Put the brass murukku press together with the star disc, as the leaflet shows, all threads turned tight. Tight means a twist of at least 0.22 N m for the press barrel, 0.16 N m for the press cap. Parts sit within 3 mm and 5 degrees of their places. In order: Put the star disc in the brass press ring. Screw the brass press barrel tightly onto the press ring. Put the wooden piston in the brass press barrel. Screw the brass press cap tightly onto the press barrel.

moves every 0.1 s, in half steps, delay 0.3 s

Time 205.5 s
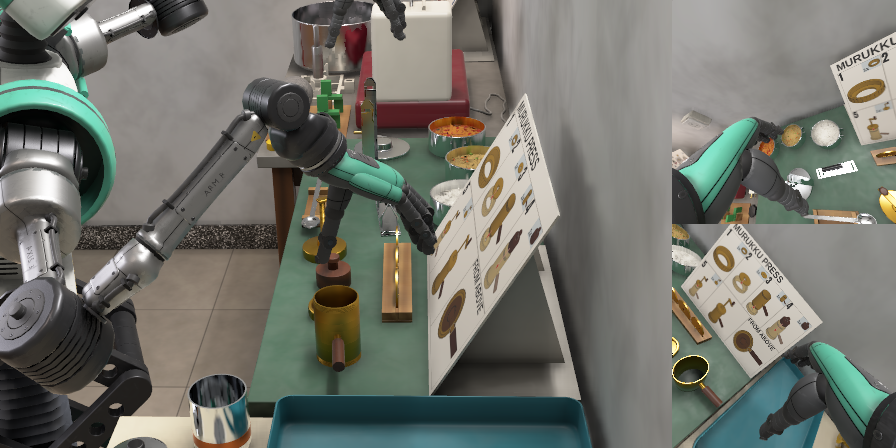C527 R501643513501600500596499527096t515488623i521606624m504606625r487607622l472604602e419643469 L504622655501600500404500472096t515512623i521394624m504394625r487393622l472396602e422616695

hold
B500500496
B499501485
B498503469
B497504455
B496504444
L498498499 B495505436
B495505430
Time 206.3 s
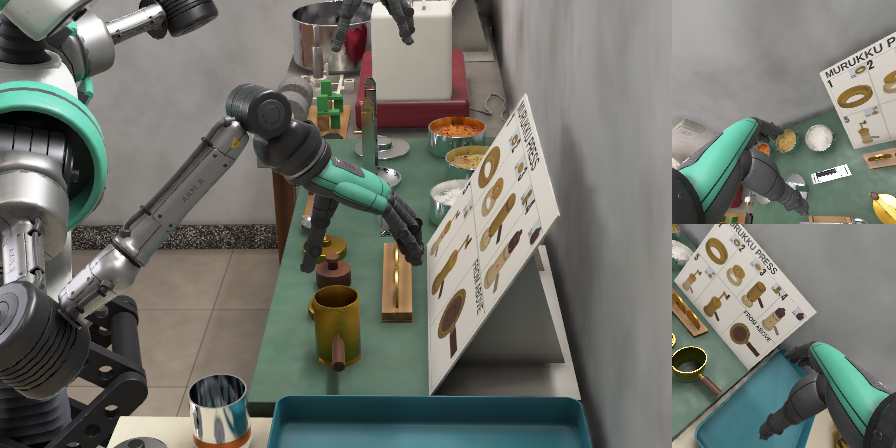C527 R492643501501600500599499517096t515488623i521606624m504606625r487607622l472604602e408643467 L509622642500600499402500482096t515512623i521394624m504394625r487393622l472396602e430616691

B495506429
B496506431
R499498502 B496505436
B496504445
B497503457
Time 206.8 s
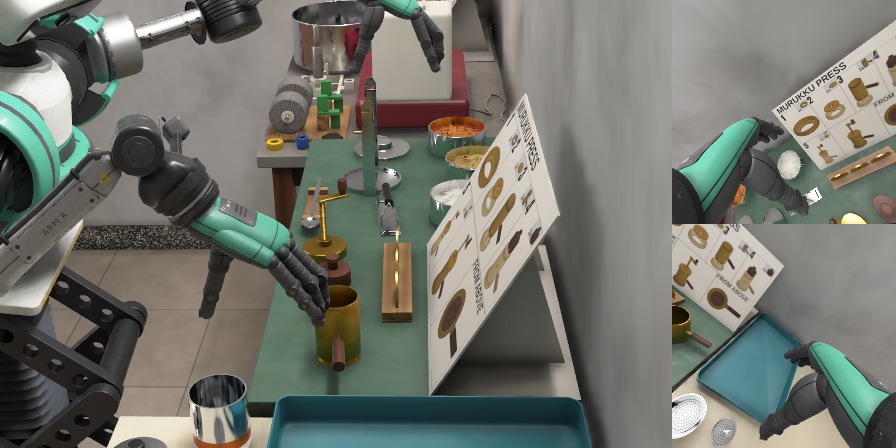C527 R465643477501600500600499493096t515488623i521606624m504606625r487607622l472604602e372643464 L515622610500600500400500506096t515512623i521394624m504394625r487393622l472396602e451616675

B498502470
B499501485
hold
hold
B500500500
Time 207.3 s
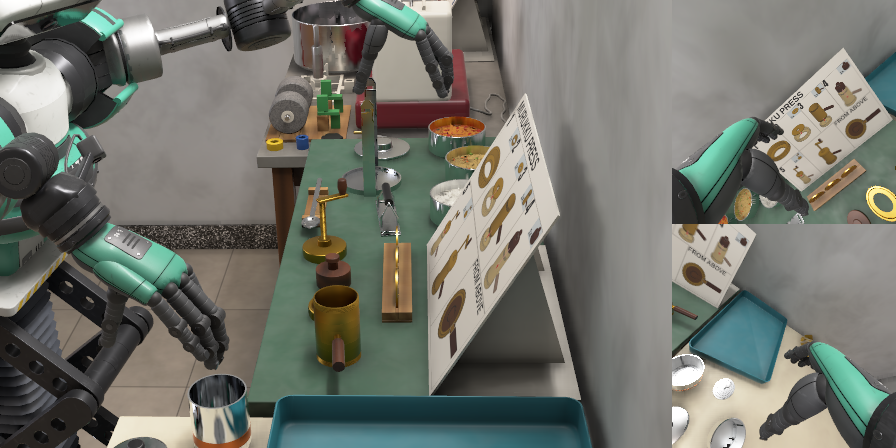C527 R446643466501600500598499479096t515488623i521606624m504606625r487607622l472604602e353643466 L515622590500600500402500520096t515512623i521394624m504394625r487393622l472396602e461616663

Lr500504501
Li501500500m501500500r500524499l501512505
Li502500500m502500500r501558481l504543504
Li503500500r502560455l507563481
Lr503540449l506551455
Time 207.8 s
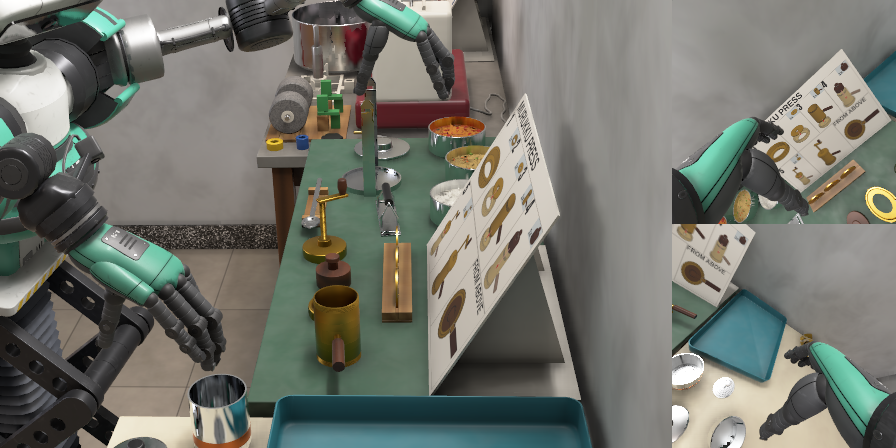C527 R446643466501600500598499479096t515488623i521606624m504606625r487607622l472604602e353643466 L515622590500600500402500520096t515512623i522394624m504394625r487408622l473402605e461616663

Ll503523457
Ll500502476
Ll500500494
Lr500499496l500500496
Rr500497501
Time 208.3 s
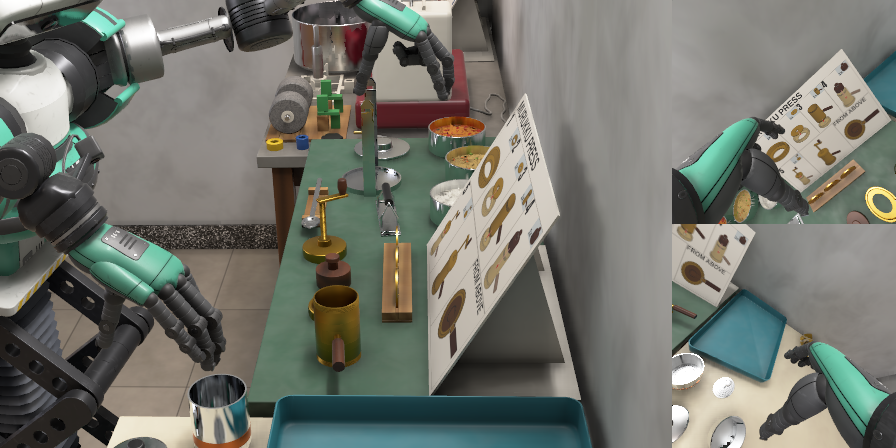C527 R446643466501600500598499479096t515488623i521606624m504606625r487607622l472604602e353643466 L515622590500600500402500520096t515512623i524394624m506394625r490461570l478461564e461616663

Ri501500500m501500500r500476499l501488505 Lr500500498l501500498
Ri502500500m502500500r501442481l505457504 Lr500500499l501500499
Rr502439455l507437481
Ri502500500r502460450l505449457
Rl503476457
Rr501499488
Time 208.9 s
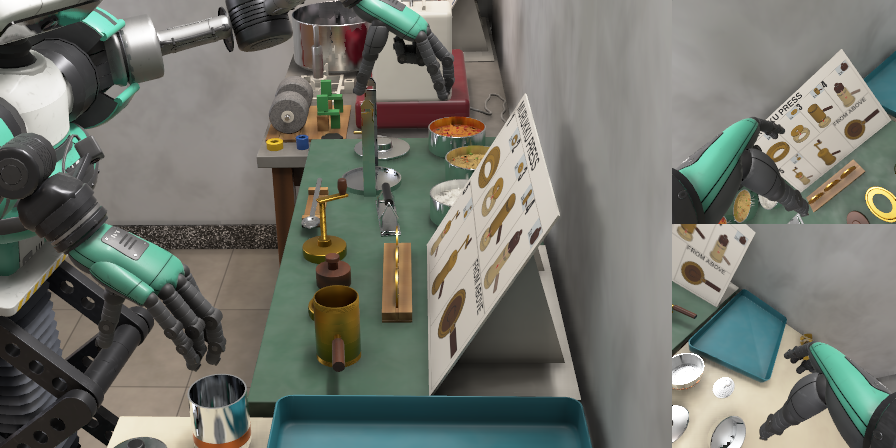C527 R446643466501600500598499479096t515488623i523605624m506606625r488552604l476562606e353643466 L515622590500600500402500520096t515512623i524394624m506394625r490460566l479461560e461616663

Rr501500497l501501491
Rr501500498 L500504500t500496501i500507501m500504500
Rr500500498l500501497 L499514502t500491501i500513501m500509500
Rr500500498 L498532503500498500500t500489501i500514501m500512500
Rr500500498l500500499 L498560506500494500500t500487500i500512500m500512500
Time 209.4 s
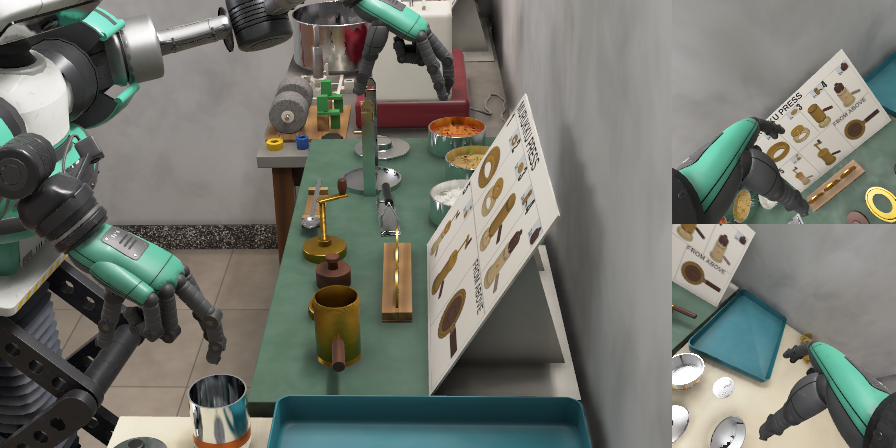C527 R446643466501600500598499479096t515488623i524605624m506606625r490540570l479539561e353643466 L515622590500600500402500520096t515512623i524396625m506394625r490460566l479461560e461616663

Rr500500498 L498588509500492500500t500488500i500512500m500512500
L496610509500492500500t500487500i500511500m500512500
L496624509500492500500t500486500i500512500m500512500e488552533
Rr500501499 L494630511500490500500t500487500i500512500m500512500e486550529
L494626511500490500500t500489500i500512500m500512500e486550522
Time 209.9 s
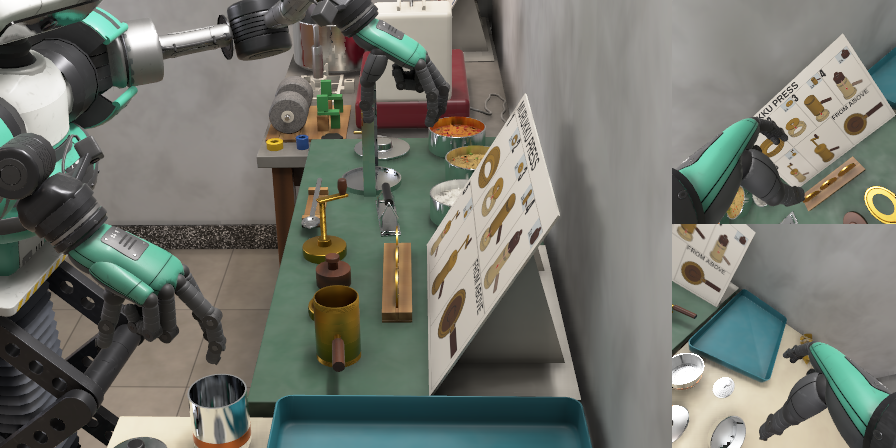C527 R446643466501600500598499479096t515488623i524605624m506606625r490540567l479539560e353643466 L515641592501600500401501515063t515493624i524417626m506413625r490460566l479461560e460625669

L496612509499492502500t500491500i500513500m500512500e487542518
L497594508500494500500t500491500i500506500m500512500
L496564505500496500500t500491500i500506500m500505500
L498538503t500497500m500505500
L499516502500498500500t500496500m500503500
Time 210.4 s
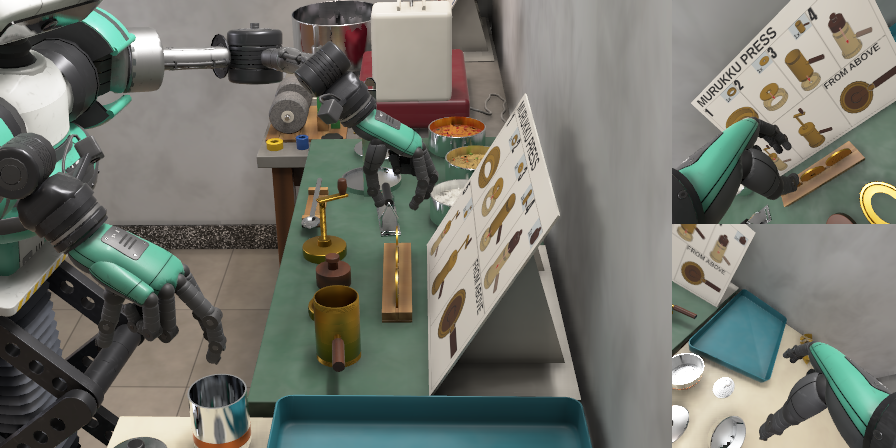C527 R446643466501600500598499479096t515488623i524605624m506606625r490540566l479539560e353643466 L514673594500600500400500507028t515476624i524435626m506432625r490460566l479461560e457638675

Lt500499499i499502499m500502499
L500500500t501490497i499505498m500505498r500500499l500500499
Lt500498500i499500500m501501500r500500501l500499500
Lt500495499i500502499m500503499r500500499
Lt501489497i499505498m500505498r500500498l500500498
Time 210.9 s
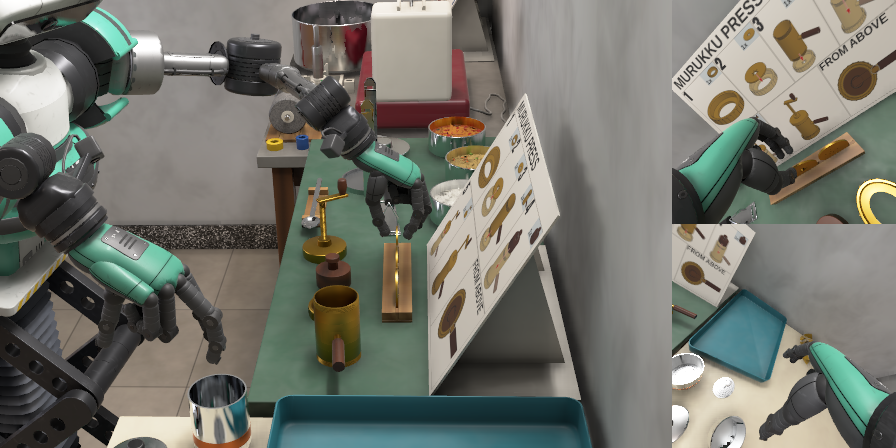C527 R446643466501600500598499479096t515488623i524605624m506606625r490540566l479539560e353643466 L513678594500600500400500506018t515471624i524439625m506437625r490460566l479461560e456640675

Lt499503501i501498501m500499501r500500499l500501500
Lt500501501i500499501m500499501r500500501
L499500502t499508503i501495502m500496502
L499506502l500500501
L500514503
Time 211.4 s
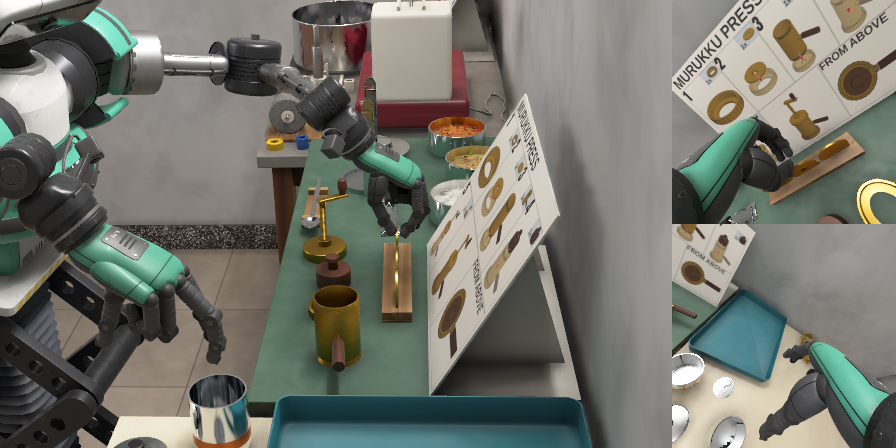C527 R446643466501600500598499479096t515488623i524605624m506606625r490540566l479539560e353643466 L514679594500600500400500506007t516463623i523441624m506440624r490460564l479461558e456640675

L499524504t500501500
L499530504500498500500
L499534502
L499532502
L499524502
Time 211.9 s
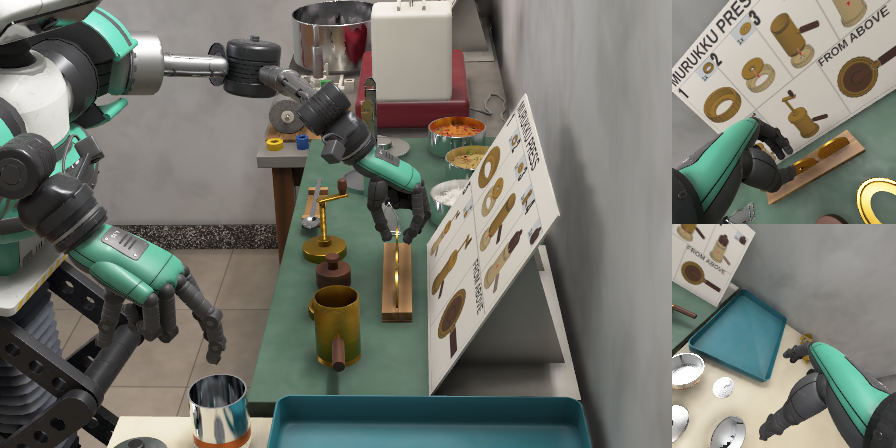C527 R446643466501600500598499479096t515488623i524605624m506606625r490540566l479539560e353643466 L513683595500600500400500505016t515469625i524438626m506438625r490460566l479461560e455642675

L500514500
hold
hold
hold
Lt500496500i500505500m500504500
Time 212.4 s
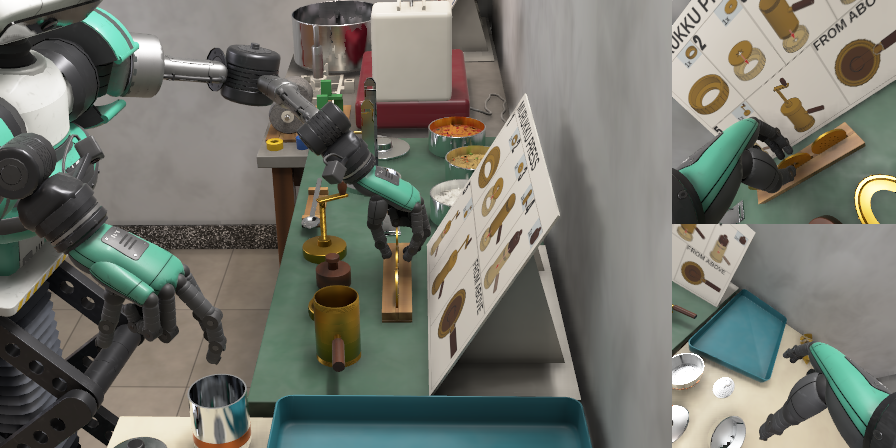C527 R446643466501600500598499479096t515488623i524605624m506606625r490540566l479539560e353643466 L513689595500600500400500505016t515469624i524438626m506438625r490460566l479461560e455644675

Lt500495500i500506500m500505500
Lt500495500i500506500m500505500
Lt500495500i500506500m500505500
Lt500495500i500506500m500505500
Lt500495500m500505500
L499498502t500499499m500501499
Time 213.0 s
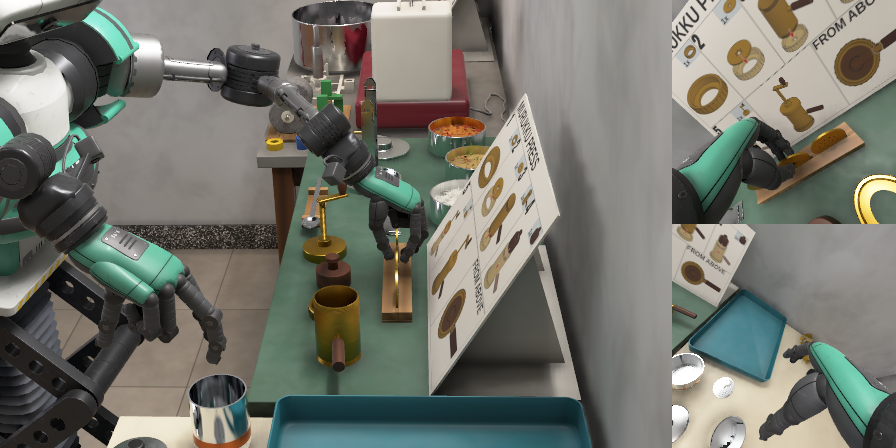C527 R446643466501600500598499479096t515488623i524605624m506606625r490540566l479539560e353643466 L513689595500600500400500505005t515463625i524444626m506443625r490460566l479461560e455644675

L499492502t500493497i499504498m500502498r500500499l500499499
L500484500t501488495i498506497m500504497r500500497l501500497
L497472498500500497500t501484494i498507496m500505497
L489466492500498493500t502486495r500500497l501499497
L472470481500496480500r500500497l501500497e503492500
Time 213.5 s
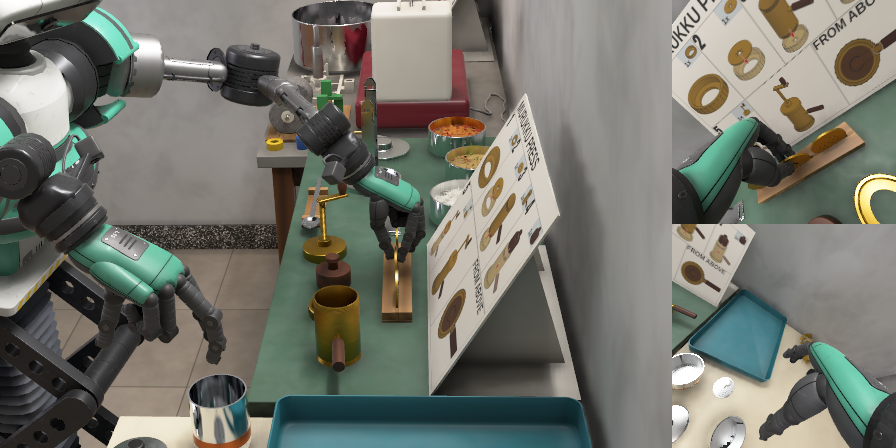C527 R446643466501600500598499479096t515488623i524605624m506606625r490540566l479539560e353643466 L513687596500600500400500505000t515461624i524447626m506446625r490460565l479461559e455644676

L447482467500494463500
L419502451502490444500i498507498r500500497l500500498
L403514437502490431500
L402520434500490430500r500500497l500500498e513552412
L415520443500490437500e509548402
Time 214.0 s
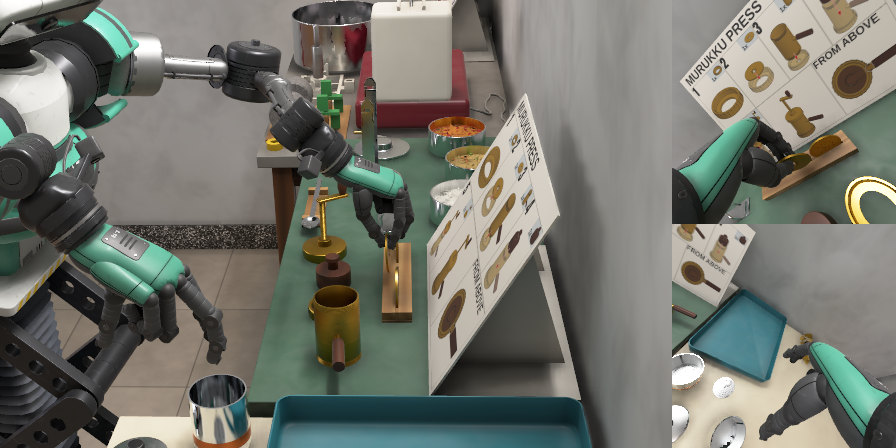C527 R446643466501600500598499479096t515488623i524605624m506606625r490540566l479539560e353643466 L503682589527596502404527500000t515460624i524447625m507446624r491460561l479461555e455645673

L439516459501494453500r499499498l500499498e499544422
L462510474502496471500e486546452
L481506488e487532480
Lr500499499l500499499
L500500500500500500500
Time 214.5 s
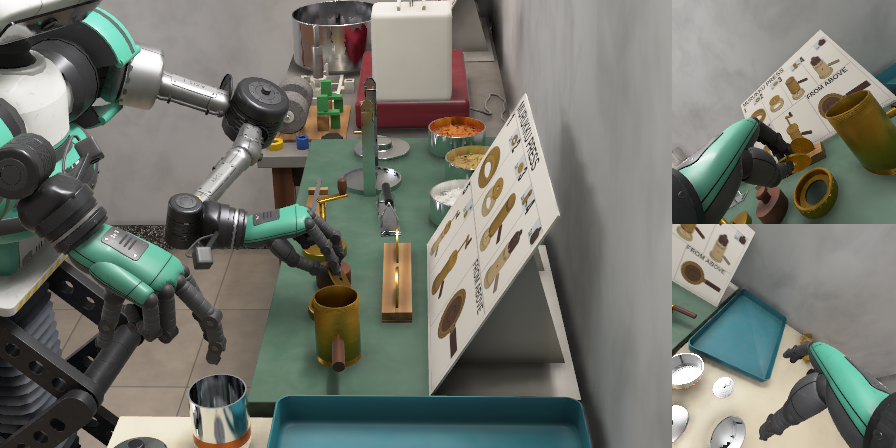C527 R446643466501600500598499479096t515488623i524605624m506606625r490540566l479539560e353643466 L486685576569573505428569494000t515460624i524448626m507446624r490460558l479460552e456658653

hold
Li498508497r500498499
hold
hold
L499504502500500497500
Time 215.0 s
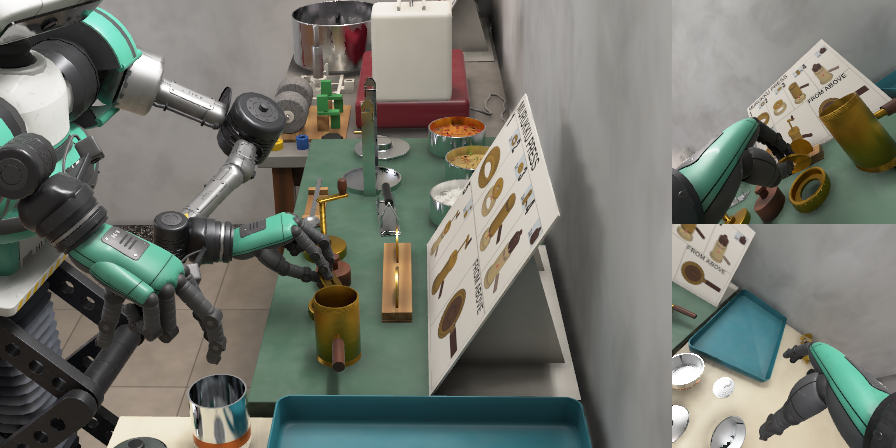C527 R446643466501600500598499479096t515488623i524605624m506606625r490540566l479539560e353643466 L485686575570571506430571494000t515460624i524448626m507446624r490458556l478459551e455660652

L498508503500500493500e490514503
L498514503502500491500e486522502
L498518503500500490500e486522502
L499520502500500490500e488522503
L502518501e488520503
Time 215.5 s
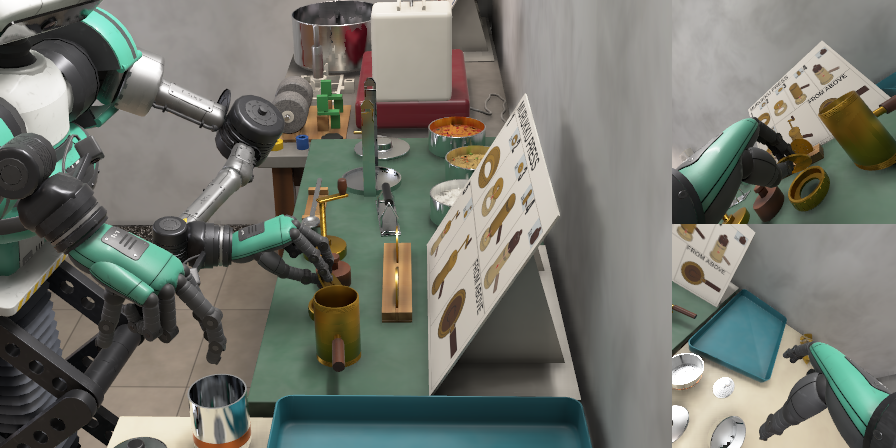C527 R446643466501600500598499479096t515488623i524605624m506606625r490540566l479539560e353643466 L485688576573568506432574494000t515460624i524448626m507446624r490457556l478459551e454662653

L504514501e489516504
L506510502e488512506
L504506501e489512504
Le492512504
L500502500
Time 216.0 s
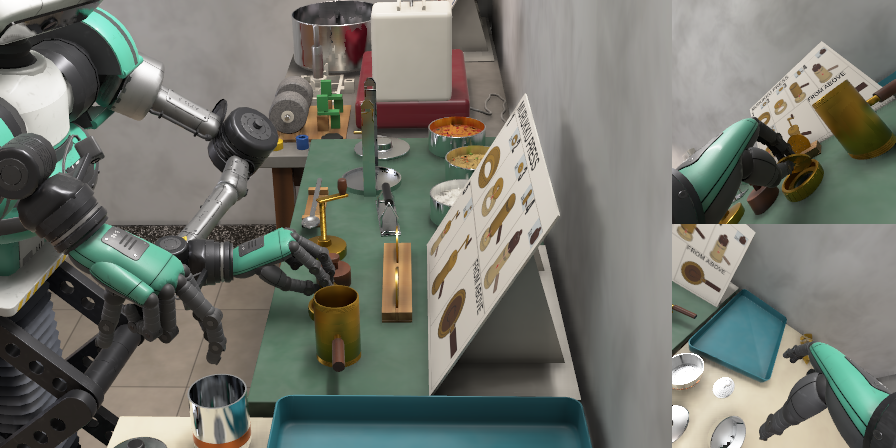C527 R446643466501600500598499479096t515488623i524605624m506606625r490540566l479539560e353643466 L486692576576564507436576494000t515460624i524448626m507446624r490457556l478459551e450667654

hold
hold
hold
L500498500501502498500t502493498i499504499m499503499
L500498500503502500500t500499500i500501500m500501500e492506507
Lt500501500i500499500m500499500
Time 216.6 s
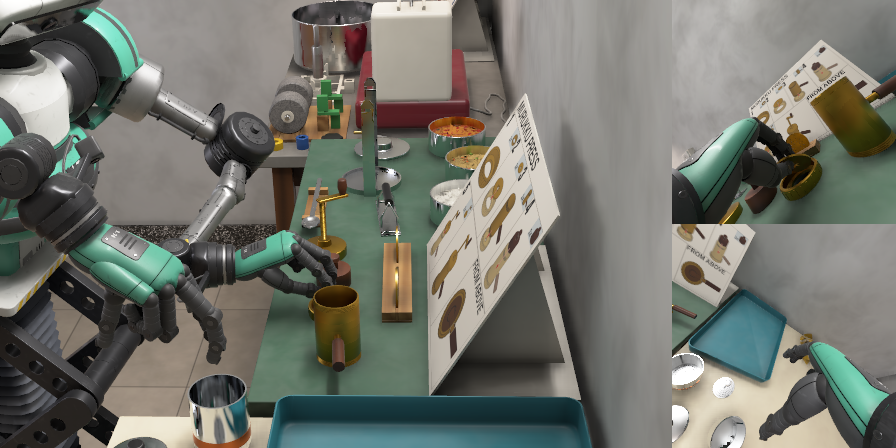C527 R446643466501600500598499479096t515488623i524605624m506606625r490540566l479539560e353643466 L486693576576564507436576495000t515460624i524448626m507446624r490457556l478459551e449669654

Lt500501500i500498500m500498500
L496496499t500502499i500497499m500497499
L490492500t500502500i500497500m500497500e490512503
L484486498t500508500i500490500m500493500r500501504l500500502e484520505
L480478497500502500500i499492500l500501503e482522507
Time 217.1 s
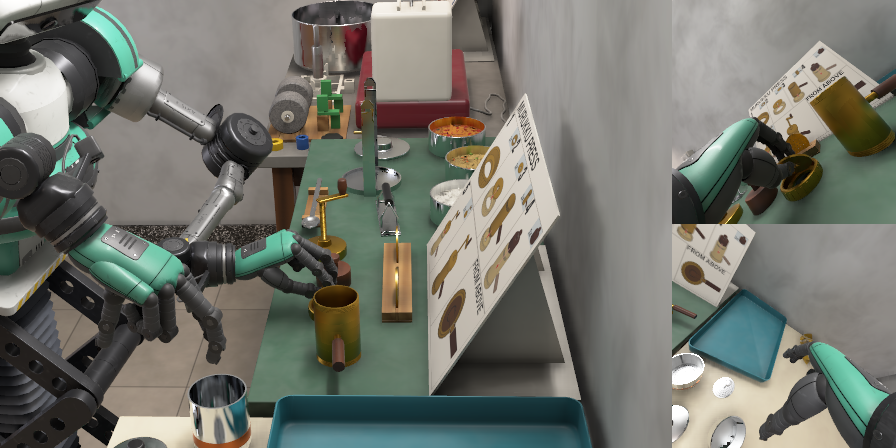C527 R446643466501600500598499479096t515488623i524605624m506606625r490540566l479539560e353643466 L485692576576564507436577496004t515463624i525446625m506443624r490457556l478459551e448669655

L479466494501512506500r500502507l500502506e486512519
L482456494504526515500m500498501e491498541
L494442491506546525500t500499500r500500503l500500503
L504436488509562532500t500499500r500500502l501500502
L510436483512568534500r500500502
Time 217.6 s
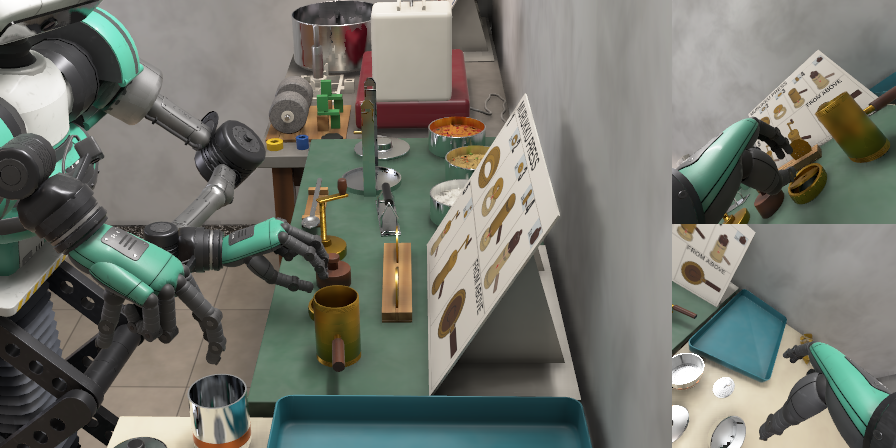C527 R446643466501600500598499479096t515488623i524605624m506606625r490540566l479539560e353643466 L480684574571571498430571507018t515470624i524437625m506437625r490459563l478461557e444673659

L514440478515570536500e503446565
L517448470518572533500r500500502l500500501e506454539
L520460460520572530500r500501501l500500501e525442514
L526472452524572528500e541442479
L531486438531578526500e551448439
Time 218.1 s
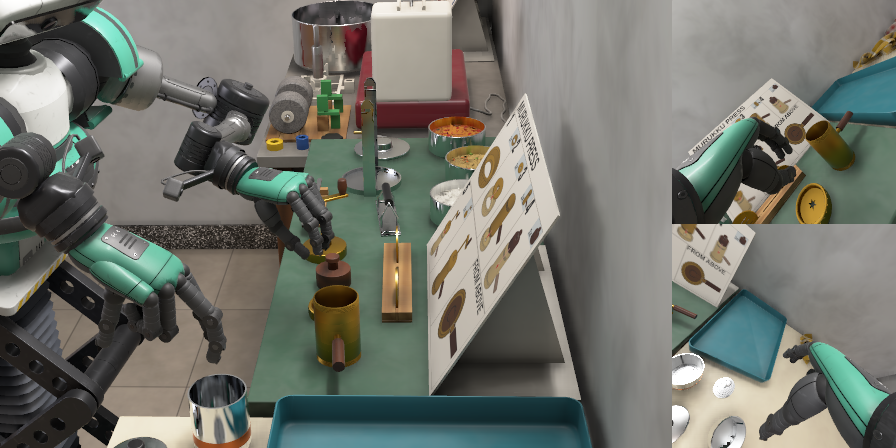C527 R446643466501600500598499479096t515488623i524605624m506606625r490540566l479539560e353643466 L482670568539589476431546556018t515469624i524437625m507436626r490459565l479461558e448658677

L532500431534580521500e553464400
L528506433532572517500e544472385
L520514447529560512500
L512514464521544506500
L506512479512528501500
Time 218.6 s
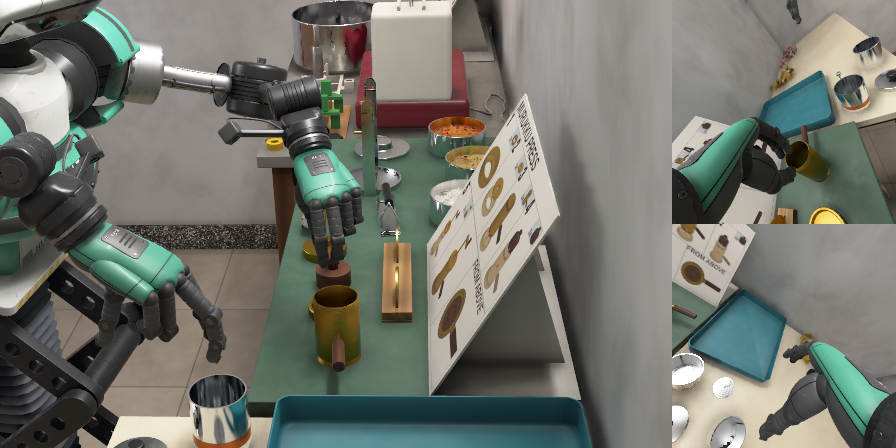C527 R446643466501600500598499479096t515488623i524605624m506606625r490540566l479539560e353643466 L489669551502600492486508599018t515469624i524437625m507436626r490460566l479461559e460646658

L502504494506512499500
L500500500
hold
L500500500
hold
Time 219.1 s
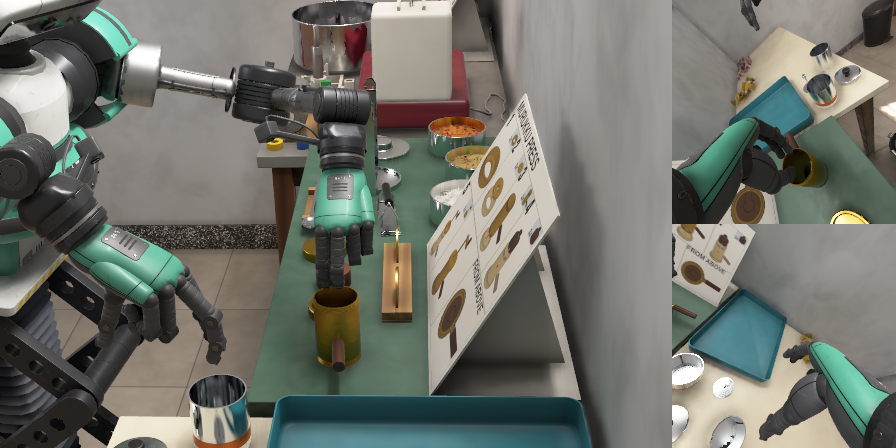C527 R446643466501600500598499479096t515488623i524605624m506606625r490540566l479539560e353643466 L490671548500600500503500600018t515469624i524437625m507436626r490460566l479461559e462643646

hold
L500500500500502500500t500504500i500496500m500496500
L500500500500504500500t500510500i500490500m500491500
L500500500t500515500i500485500m500486500
L500504500t500518500i500483500m500483500
L501512498t500518500i500482500m500482500
L501522498t500514500i500487500m500486500
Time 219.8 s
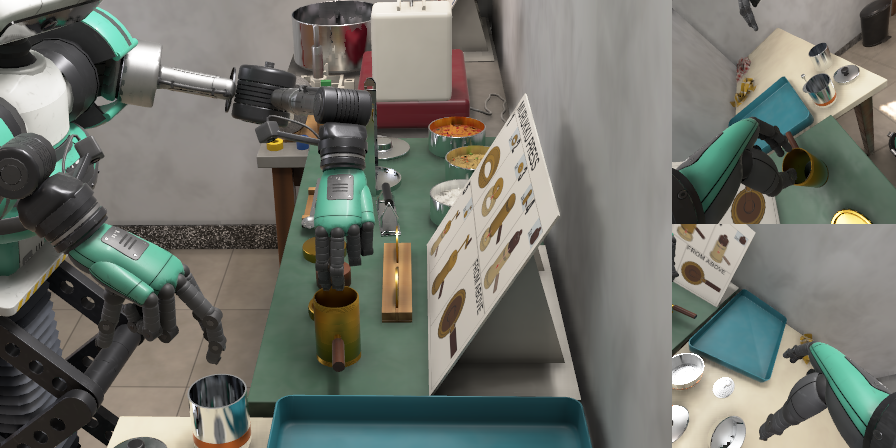C527 R446643466501600500598499479096t515488623i524605624m506606625r490540566l479539560e353643466 L490671548500600500505500600034t515478624i524428625m507428626r490460566l479461559e462643646

L501532498i500492500
L501540498
L501540498
L500534500
L499526502
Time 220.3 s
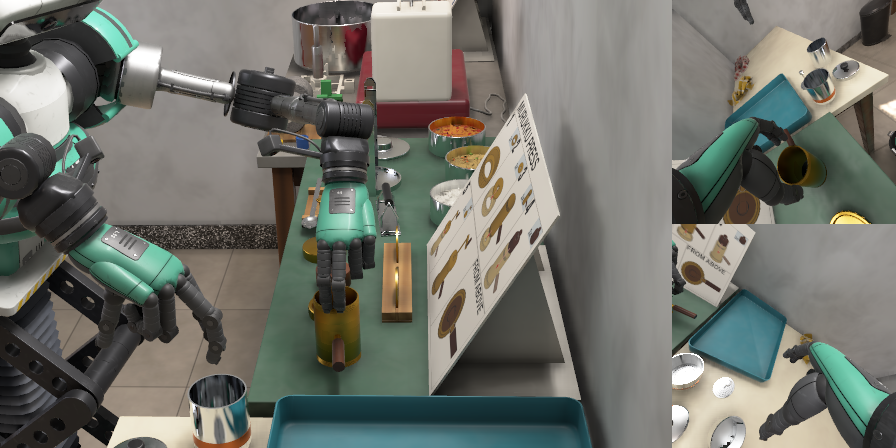C527 R446643466501600500598499479096t515488623i524605624m506606625r490540566l479539560e353643466 L491679547500600500505500600073t515497624i524409626m507409626r490460566l479461559e461646645

L499516502500496500500
L500506500
hold
hold
hold
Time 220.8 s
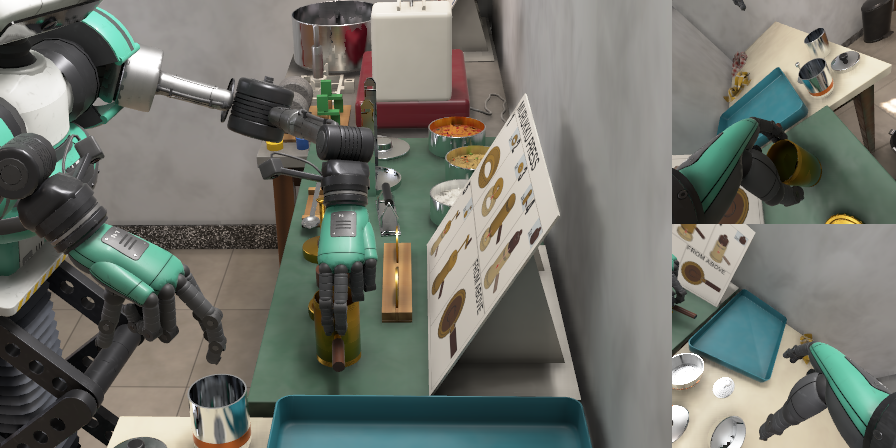C527 R446643466501600500598499479096t515488623i524605624m506606625r490540566l479539560e353643466 L491684547500600500503500600073t515497624i524409626m507409626r490460566l479461559e460649646

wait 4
L500498500500498500500t500493500i500505500m500505500
L500498500500496500500t500488500i500510500m500511500
Lt500487500i500511500m500512500
Lt500501500i500511500m500512500
Lt500499500i500500499m500501499
L498498499t501483498i499505499m500506498r500499499l500500499
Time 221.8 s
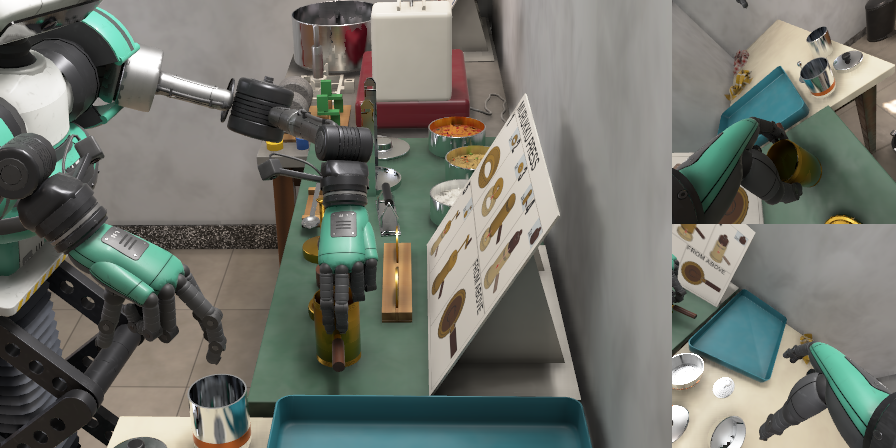C527 R446643466501600500598499479096t515488623i524605624m506606625r490540566l479539560e353643466 L491684547500600500502500600057t515490624i524418626m507418626r490460566l479461559e460649646

L499490502t503463493i499510498m499511496r500500497l500500497
L499480502t504455488i498518497m499518495l501500497
L500466503498492499500t503459489i498520497m499520494r500500497
L499456504498480499500t503458488i498523496m500523494r500500497l501499498
L499452512500458500500l500499498e505476526
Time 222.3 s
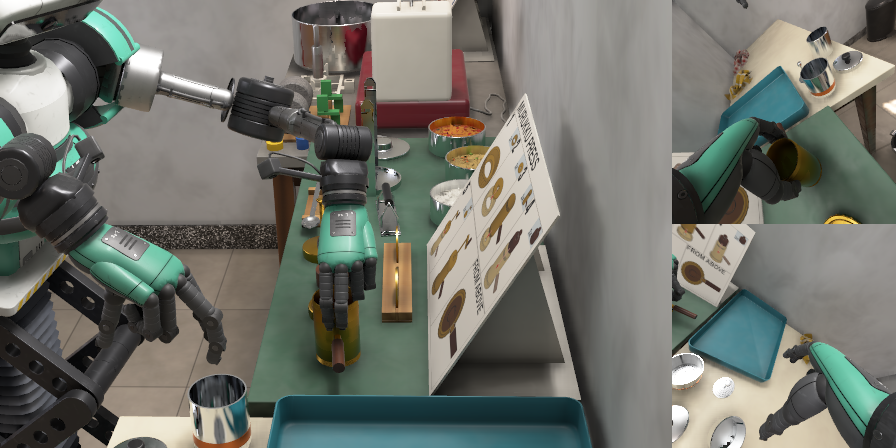C527 R446643466501600500598499479096t515488623i524605624m506606625r490540566l479539560e353643466 L490682547500600501501499600054t515487624i523418625m506419625r490460563l479461557e461649646

L498454519500436500500r500500497l500500498e505474534
L498460526500416500500r500500497l500500498e503478532
L496468529500402500500
L496476532500396500500r500499498l500499498
L498482533500394500500
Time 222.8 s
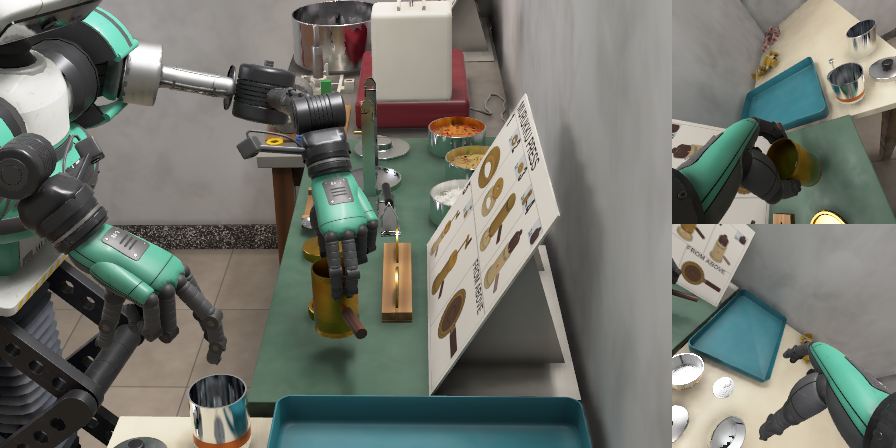C527 R446643466501600500598499479096t515488623i524605624m506606625r490540566l479539560e353643466 L490671552500600500447500585053t515488624i524419625m506420626r491460559l479460553e462643653

L498490536501392498500
L497494538501392498500r499499499l500499499e505494451
L496496539501394498500e507472450
L496498542502394501500e511440456
L497502540502394501500r500499499e510400457
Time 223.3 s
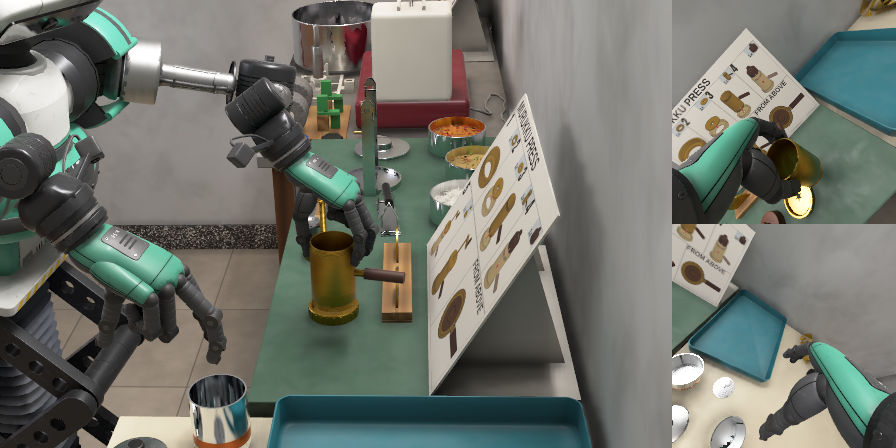C527 R446643466501600500598499479096t515488623i524605624m506606625r490540566l479539560e353643466 L489668561500600499401500512053t515488624i524419625m506420626r490459557l478459552e463641647

L499506542504394501500e503380452
L500510540504394501500e494396455
L499516534503400500500e489432454
L498518526503420500500e490464463
L498520519502440501500e492480474
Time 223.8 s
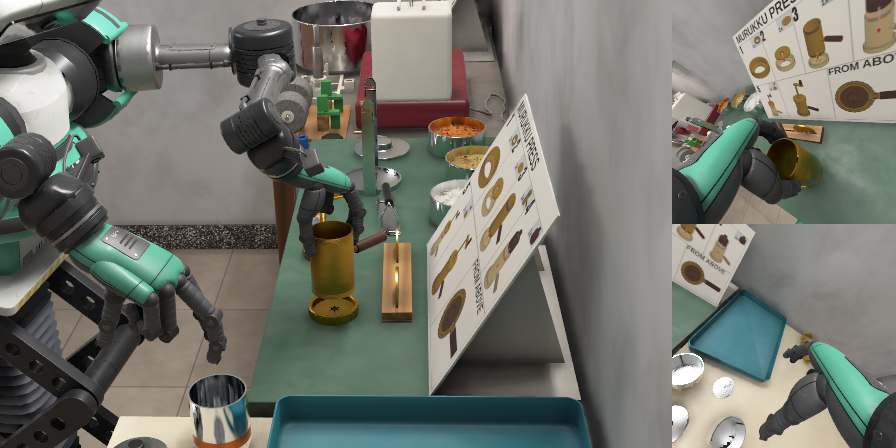C527 R446643466501600500598499479096t515488623i524605624m506606625r490540566l479539560e353643466 L489671572500600499443500418053t515488624i524419625m506420626r490458556l478458551e464619636

L499516512500464500500e495486484
L498510506500482500500e497492490
Le499496494
L500498500
hold
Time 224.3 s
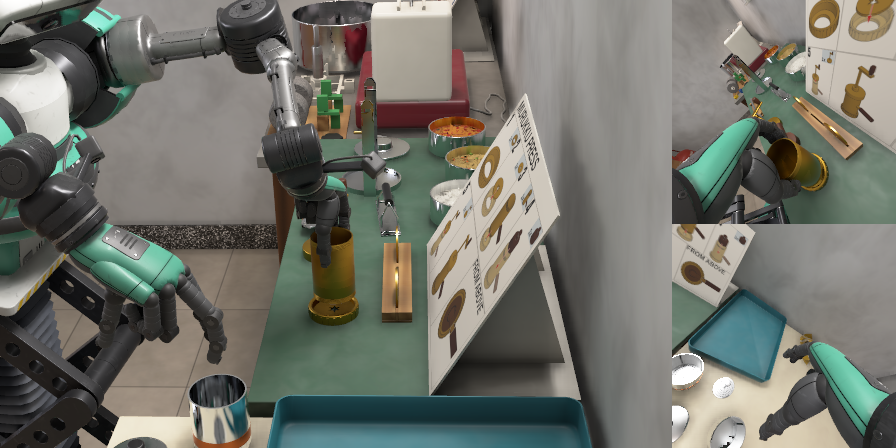C527 R446643466501600500598499479096t515488623i524605624m506606625r490540566l479539560e353643466 L488676575500600500479500402053t515488624i524419625m506420626r490458556l478458551e462613630

hold
L499496502
hold
hold
L499498502e499494494
L499502502e498492496
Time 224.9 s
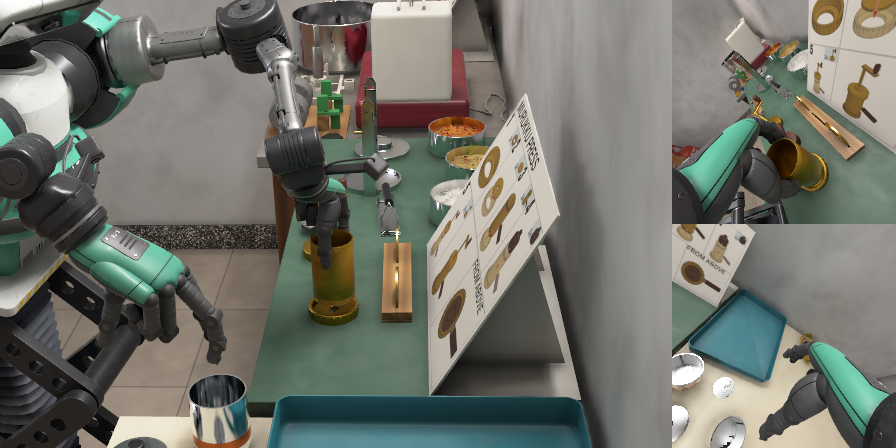C527 R446643466501600500598499479096t515488623i524605624m506606625r490540566l479539560e353643466 L488676575500600500479500402053t515488624i524419625m506420626r490458556l478458551e462613630

L496506502e498492496
L496508502e498490493
L496512502e498492493
L497512500e496490495
L499508502e498492493
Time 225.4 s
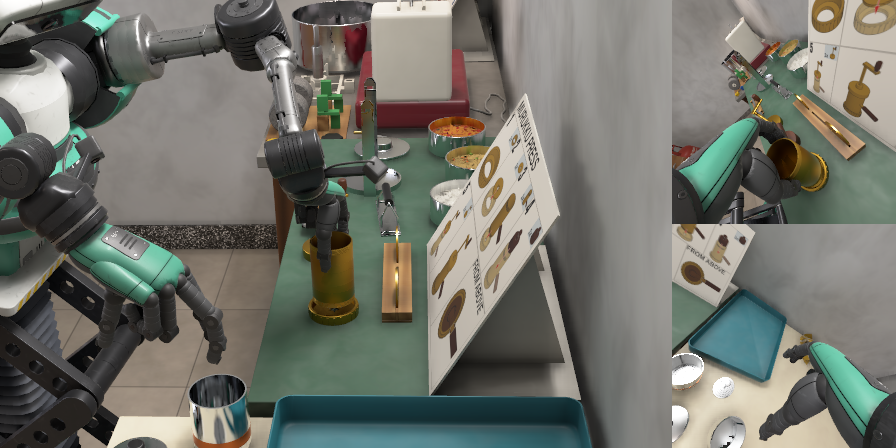C527 R446643466501600500598499479096t515488623i524605624m506606625r490540566l479539560e353643466 L488679576500600500479500402053t515488624i524419625m506420626r490458556l478458551e462611629

L500504500e496490495
hold
hold
hold
L498498499
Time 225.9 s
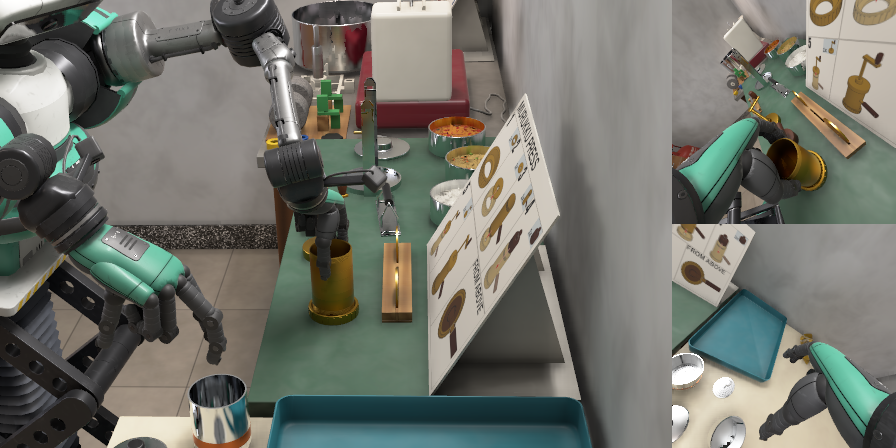C527 R446643466501600500598499479096t515488623i524605624m506606625r490540566l479539560e353643466 L488681576500600500479500402053t515488624i524419625m506420626r490458556l478458551e461609628

L496498495
L491498488
L488498483
L487498478
L485498476
L487498478
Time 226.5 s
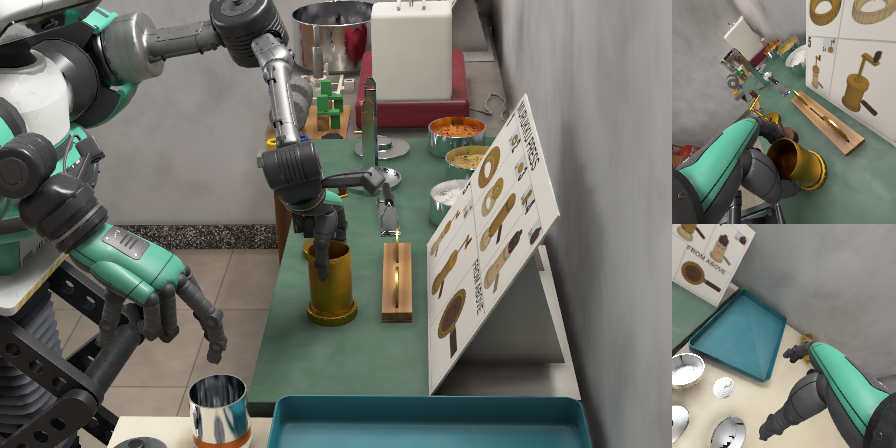C527 R446643466501600500598499479096t515488623i524605624m506606625r490540566l479539560e353643466 L486681574500600500479500402053t515488624i524419625m506420626r490458556l478458551e461609626

L489498482
L491498486
L493498490
hold
hold
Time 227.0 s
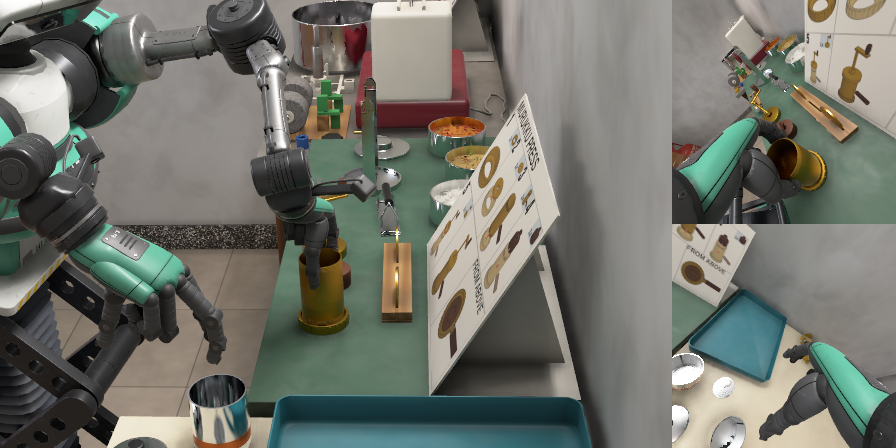C527 R446643466501600500598499479096t515488623i524605624m506606625r490540566l479539560e353643466 L483681568500600500479500402053t515488624i524419625m506420626r490458556l478458551e460610621

hold
L500502500
L500506500500502500500
L500508500500516500500
L500510500502538501500
L500512500502562501500
L500512500499586502500
